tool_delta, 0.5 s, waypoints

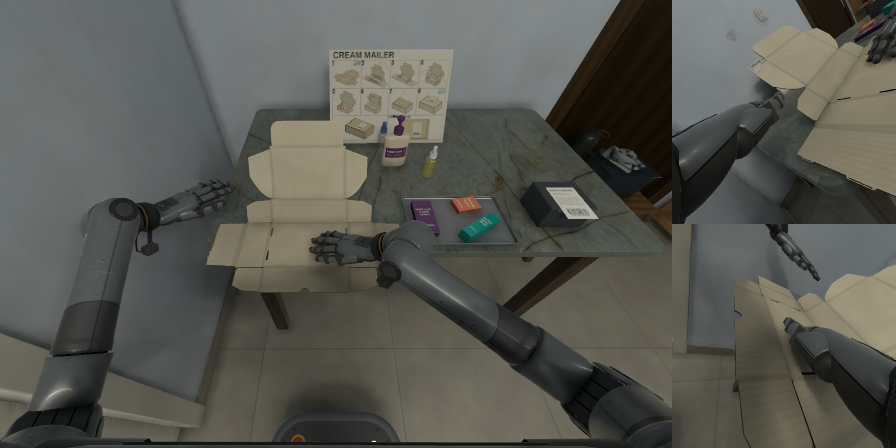R 20 605 359, -19 98 -2, -82 -15 56, 27, tips 58 103 74, 33 139 101, 6 153 101, -22 144 96. L -339 545 472, 22 92 31, -54 38 -75, 28, tips 57 -103 74, 33 -143 96, 6 -153 101, -22 -144 97. Base. Head 0 50. Camera 1333, 0 76 65, 100 0 0

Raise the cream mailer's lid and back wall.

R469515510508502502485i500502497m500493508r501492508 L499500502500500500501i500500500m500501500r500500500 B466500500 E500499
